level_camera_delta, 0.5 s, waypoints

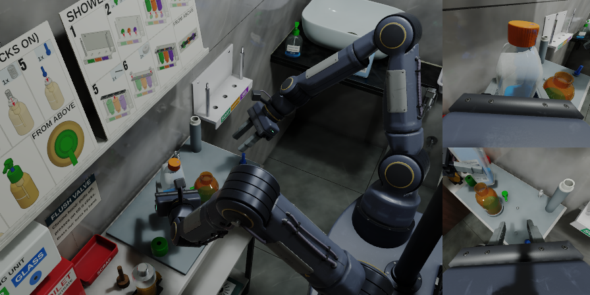R 68 947 982, -68 71 -19, -27 0 96, 46. L -128 953 817, -28 30 91, 96 15 25, 56. Base. Camera 1098, 1 70 71, 100 -1 0

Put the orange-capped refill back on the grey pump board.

R500501501500500500500 L492535492503495483495 B500500500
